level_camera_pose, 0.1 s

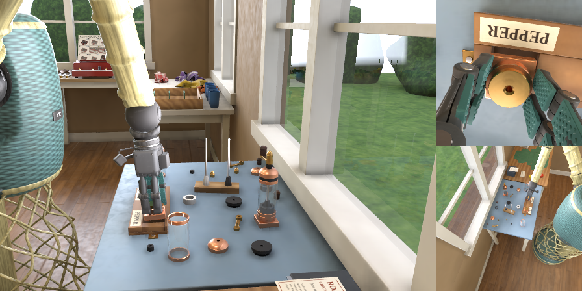R -161 446 925, 9 99 -8, 6 7 100, 46. Base. Camera 1310, 0 30 95, 100 -1 0
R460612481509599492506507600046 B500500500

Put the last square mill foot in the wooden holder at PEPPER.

R459613482511599491506508599036
